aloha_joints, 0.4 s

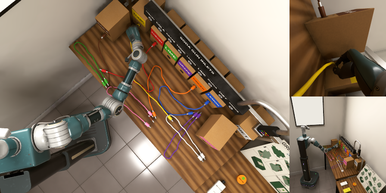R joints 14 39 28 62 84 -42 -103, 587 -603 56, 64 -41 -65, 76 51 42, 0, tips 19 39 123, 18 57 125, 7 45 63, -10 43 56, -22 42 51. Torso joints 730. Base. Camera 63 -538 1338, 8 -3 -100, -21 -98 1
[0.251, 0.678, 0.491, 1.088, 1.466, -0.738, -1.804, 0.00, 0.019, 0.039, 0.123, 0.018, 0.057, 0.125, 0.007, 0.045, 0.063, -0.010, 0.043, 0.056, -0.022, 0.042, 0.051, 0.730, 0.000, 0.000, 0.000]

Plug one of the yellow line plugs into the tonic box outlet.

[0.188, 0.655, 0.499, 1.190, 1.407, -0.678, -1.724, 0.05, 0.015, 0.029, 0.124, 0.017, 0.065, 0.125, 0.007, 0.044, 0.072, -0.010, 0.041, 0.063, -0.021, 0.040, 0.056, 0.730, 0.000, -0.001, -0.005]
